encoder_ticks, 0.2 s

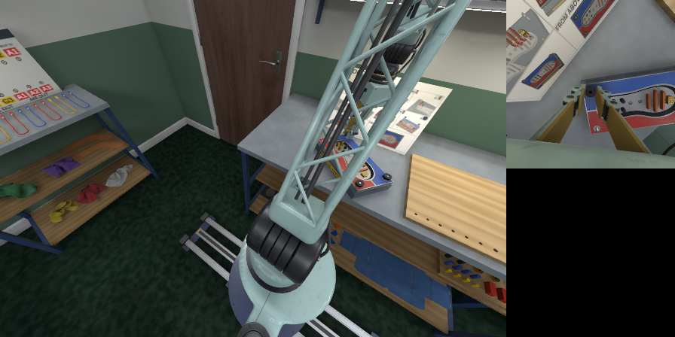R joints 92 25 117 0 37 55, 4 -637 86, 0 0 -100, -53 85 0, 26. Torso joints 21. Base. Camera 23 147 595, 36 -52 -77, -83 -56 0
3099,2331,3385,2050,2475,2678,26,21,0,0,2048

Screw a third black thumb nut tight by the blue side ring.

3099,2330,3385,2049,2474,2904,0,21,0,0,2048
